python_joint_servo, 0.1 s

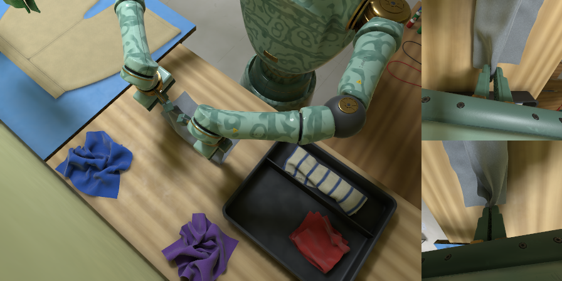R joints 99 23 -87 76 139 -121 6, 552 -119 88, -24 2 -97, 97 0 -24, 3. L joints 105 18 -97 72 141 -113 1, 554 95 86, -24 1 -97, -97 0 24, 9. Torso joints 214. Base. Camera 856 304 933, -32 -26 -91, -65 76 1
right.servo_j([1.735, 0.394, -1.511, 1.322, 2.422, -2.118, 0.102])
right.gripper.move(0.003)
left.servo_j([1.840, 0.311, -1.693, 1.262, 2.469, -1.977, 0.017])
left.gripper.move(0.009)
torso.move(0.214)
base.move(0.000, 0.000, 0.000)

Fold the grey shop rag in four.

right.servo_j([1.723, 0.376, -1.554, 1.268, 2.556, -2.175, 0.109])
right.gripper.move(0.000)
left.servo_j([1.816, 0.283, -1.721, 1.201, 2.605, -2.050, 0.023])
left.gripper.move(0.005)
